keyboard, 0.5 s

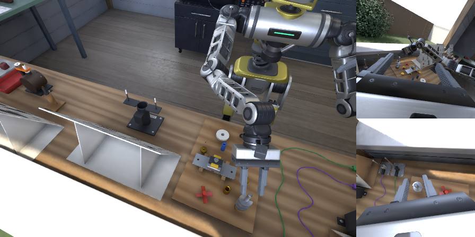R 200 534 190, -2 74 -67, -100 0 3, 36. L 499 352 418, -91 7 -41, -41 -10 91, 110. Base. Camera 716, 0 77 64, 100 0 0

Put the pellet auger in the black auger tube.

R> d6 f34 w1
